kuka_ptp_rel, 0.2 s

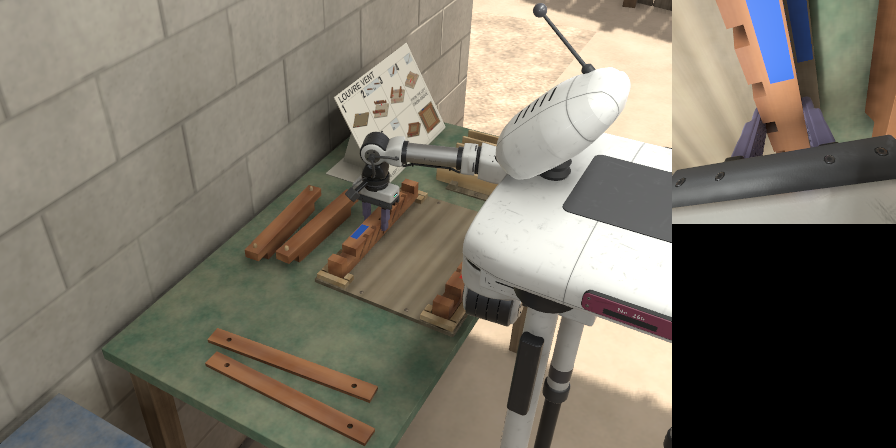R joints 84 97 -88 102 -83 91 -72, 664 -275 52, 0 -1 -100, 100 1 0, 40. Torso joints 561. Base. Camera -81 1002 1171, 45 -66 -60, -84 -54 -4

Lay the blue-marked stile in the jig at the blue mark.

PTP_REL {A1 -0.02, A2 -0.38, A3 -0.52, A4 0.05, A5 -0.48, A6 -0.42, A7 0.01}
GRIP(29.8)
